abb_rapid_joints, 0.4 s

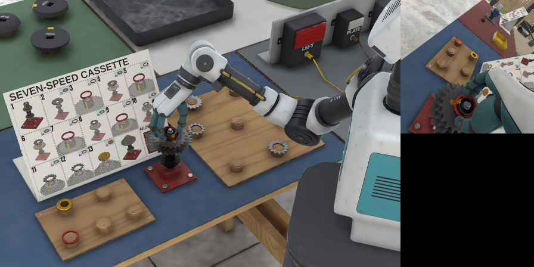R joints 25 26 97 54 -93 -36, 510 -286 150, -1 3 -100, 66 75 2, 37, tips 14 20 124, 23 72 125, 6 72 125, -10 41 60, -22 41 55. Torso joints 430. Base. Camera 120 1005 1296, 18 -74 -65, -97 -26 3
MoveAbsJ [24.8,25.9,96.9,54.4,-92.5,-36.3], vmax, fine, tool0;
g_MoveTo 36.7;
Set_thumb [14.5,20.2,124.2];
Set_index [23.4,72.3,125.1];
Set_middle [6.1,71.6,124.7];
Set_ring [-9.8,41.0,60.3];
Set_little [-21.8,40.8,54.8];
Set_torso [429.7];
Set_base [0.0,0.0,0.0];

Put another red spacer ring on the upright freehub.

MoveAbsJ [25.0,25.6,95.9,54.3,-92.5,-36.7], vmax, fine, tool0;
g_MoveTo 19.0;
Set_thumb [15.3,24.7,123.9];
Set_index [23.2,68.6,124.8];
Set_middle [6.1,69.6,124.5];
Set_ring [-9.8,40.8,60.6];
Set_little [-20.8,40.8,53.8];
Set_base [0.1,0.0,0.0];
